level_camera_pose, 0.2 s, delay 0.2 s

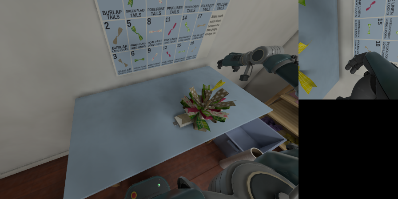R 486 354 564, 49 72 48, -74 6 67, 61, tips 15 9 124, 24 85 125, 6 85 126, -10 40 66, -22 40 59. Base. Head -17 49. Camera 1408, 0 75 66, 100 0 0
R622588391549572548426506567061t500500500i500500500m500500500r500500500l500500500 B500500500 E500500

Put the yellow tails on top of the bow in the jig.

R636601401570563534456500590061t500499500
